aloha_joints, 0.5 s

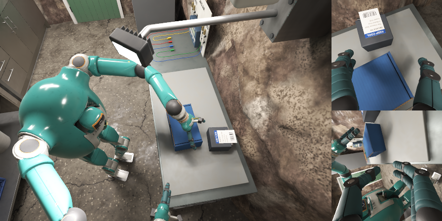R joints 78 57 -77 44 -23 83 -99, 572 -246 139, -1 86 -51, 0 -51 -86, 28, tips 0 -23 145, 12 22 147, -12 22 147. L joints 89 31 -65 67 -122 70 -41, 680 47 154, 57 -8 -82, -13 -99 1, 126, tips 0 80 142, 12 -79 144, -12 -79 144. Torso joints 487. Base. Camera 612 -335 1005, -13 50 -86, 98 20 -3
[1.552, 0.538, -1.126, 1.163, -2.125, 1.227, -0.718, 1.00, 0.000, 0.080, 0.142, 0.012, -0.079, 0.144, -0.012, -0.079, 0.144, 1.354, 0.999, -1.349, 0.770, -0.396, 1.455, -1.720, 0.22, 0.000, -0.023, 0.145, 0.012, 0.022, 0.147, -0.012, 0.022, 0.147, 0.487, 0.000, 0.000, 0.000]

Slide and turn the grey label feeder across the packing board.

[1.553, 0.533, -1.127, 1.155, -2.124, 1.226, -0.721, 1.00, 0.000, 0.080, 0.143, 0.012, -0.080, 0.144, -0.012, -0.079, 0.144, 1.354, 0.993, -1.349, 0.756, -0.395, 1.462, -1.724, 0.22, 0.000, -0.023, 0.145, 0.012, 0.022, 0.147, -0.012, 0.022, 0.147, 0.487, 0.028, -0.052, 0.078]
